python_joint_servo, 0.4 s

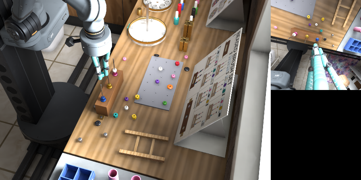R joints 64 -50 18 93 -23 83 -96, 468 -224 207, 0 1 -100, 85 -53 -1, 17. Torso joints 671. Base. Camera 838 -956 1122, -19 59 -78, 96 29 -2
arm.servo_j([1.119, -0.871, 0.308, 1.621, -0.404, 1.443, -1.681])
arm.gripper.move(0.017)
torso.move(0.671)
base.move(0.000, 0.000, 0.000)

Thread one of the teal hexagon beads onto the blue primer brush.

arm.servo_j([1.202, -0.938, 0.376, 1.620, -0.380, 1.355, -1.694])
arm.gripper.move(0.014)
torso.move(0.672)
